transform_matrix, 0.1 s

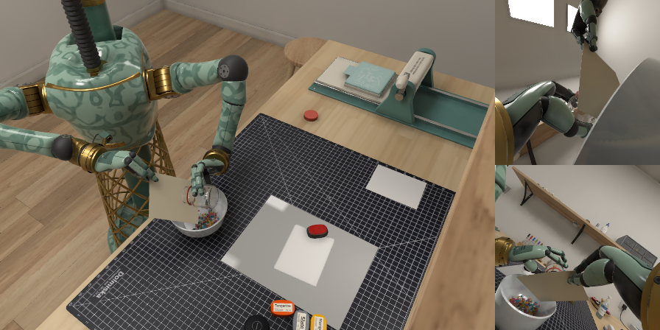R 416 127 923, 33 67 -66, 46 50 73, 0, tips 13 36 105, 15 45 106, 5 38 53. L 462 230 891, 97 -12 -19, -14 32 -94, 47, tips 13 -11 105, 17 -73 108, 4 -69 106. Camera 994 231 1549, -67 12 -73, 20 98 -1
right matrix: -0.828 0.456 0.326 0.416 0.542 0.502 0.674 0.127 0.144 0.735 -0.663 0.923; gripper: 0.000; thumb: 0.013 0.036 0.105; index: 0.015 0.045 0.106; middle: 0.005 0.038 0.053
left matrix: -0.174 -0.143 0.974 0.462 -0.938 0.324 -0.120 0.230 -0.299 -0.935 -0.191 0.891; gripper: 0.047; thumb: 0.013 -0.011 0.105; index: 0.017 -0.073 0.108; middle: 0.004 -0.069 0.106

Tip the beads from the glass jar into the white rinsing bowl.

right matrix: -0.828 0.457 0.326 0.416 0.542 0.502 0.674 0.127 0.144 0.735 -0.663 0.929; thumb: 0.013 0.045 0.102; index: 0.016 0.034 0.103
left matrix: -0.172 -0.219 0.960 0.467 -0.981 0.131 -0.146 0.253 -0.094 -0.967 -0.237 0.892; gripper: 0.033; thumb: 0.013 -0.027 0.103; middle: 0.004 -0.060 0.104
